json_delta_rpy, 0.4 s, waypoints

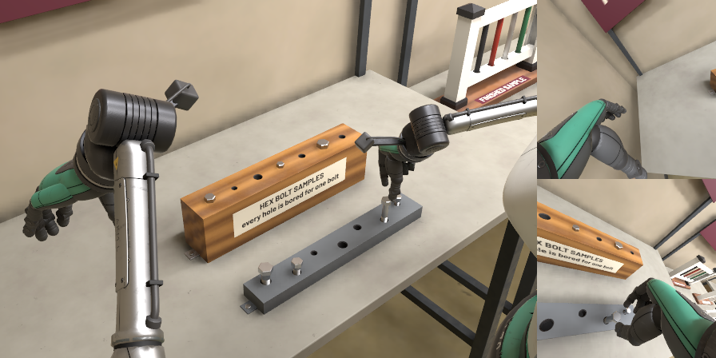R 388 -418 112, -1 0 -100, 60 -80 0, 18, tips 15 24 124, 15 70 126, 6 44 74, -10 40 66, -21 39 59. L 577 144 354, 0 0 -100, -100 0 0, 96, tips 15 12 123, 21 -106 124, 4 -106 125, -13 -107 122, -28 -104 102. Base. Camera 132 515 837, 39 -70 -60, -88 -48 -1

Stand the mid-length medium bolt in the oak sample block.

{"right": {"position": {"x": 0.2, "y": -0.3, "z": -24.7}, "grip": 0.12, "thumb": {"thumb_x": 0.0, "thumb_y": 5.0, "thumb_z": 0.0}, "index": {"index_x": 0.0, "index_y": -5.0, "index_z": 0.0}, "middle": {"middle_x": -0.2, "middle_y": -0.1, "middle_z": -0.5}, "ring": {"ring_x": -0.1, "ring_y": 0.1, "ring_z": -0.1}, "little": {"little_x": 0.0, "little_y": -0.3, "little_z": 0.2}}, "left": {"position": {"x": 0.1, "y": -0.1, "z": -0.1}}}
